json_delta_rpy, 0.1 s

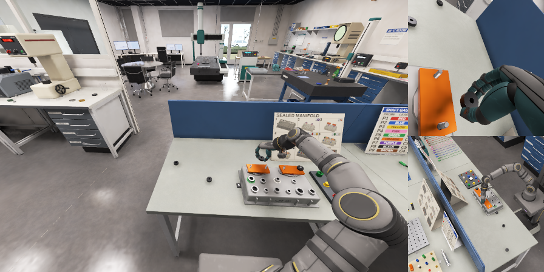R 553 -113 126, 0 -1 -100, 74 68 0, 23, tips 13 20 104, 20 56 106, 6 55 106. Base. Camera 27 163 639, 81 4 -59, 5 -100 0

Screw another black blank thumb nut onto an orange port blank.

{"arm": {"position": {"x": 3.2, "y": -16.1, "z": 3.3}, "rotation": {"roll": 0.0, "pitch": 0.0, "yaw": 0.8}, "grip": 0.09, "thumb": {"thumb_x": 0.0, "thumb_y": 1.7, "thumb_z": -0.7}, "index": {"index_x": 0.1, "index_y": -1.2, "index_z": -0.8}}}
